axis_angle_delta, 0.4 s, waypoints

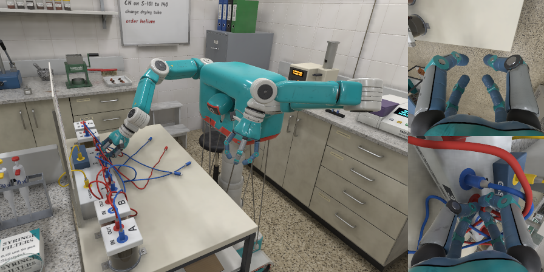R 646 -20 86, 67 -13 -73, 32 -83 45, 2, tips 0 -1 119, 13 0 121, 0 15 121, -6 0 121. L 325 440 244, 30 1 -95, -67 -70 -22, 34, tips 0 24 123, 23 0 123, 0 -24 123, -23 0 123. Base. Camera 760 979 649, -45 -78 -44, -87 49 4

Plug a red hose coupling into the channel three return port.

right position: 0.1 0.0 0.3; rotation: -0.20 -0.98 -0.06 0.3; gripper: 3.4; thumb: 0.0 -2.3 0.4; index: 1.2 0.0 0.3; middle: 0.0 1.0 0.2; ring: -1.7 0.0 0.2
left position: 0.0 0.0 0.0; rotation: -0.79 -0.61 0.09 0.1; gripper: 3.4; thumb: 0.0 0.0 0.0; index: 0.0 0.0 0.0; middle: 0.0 0.0 0.0; ring: 0.0 0.0 0.0
base: 0.0 0.0 0.0
